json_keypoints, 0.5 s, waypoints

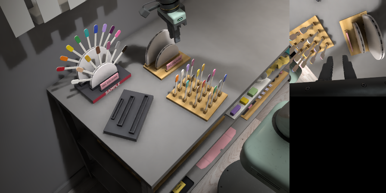R 509 103 203, -9 -15 -99, 95 -32 -4, 20. Camera 21 716 793, 48 -44 -76, -71 -70 -4
{"arm": {"points": [519.9, 120.6, 320.9, 490.2, 109.4, 203.4, 528.4, 96.6, 201.9]}}

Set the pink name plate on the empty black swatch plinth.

{"arm": {"points": [540.8, 62.1, 316.5, 521.0, 62.8, 196.5, 561.2, 60.8, 196.6]}}
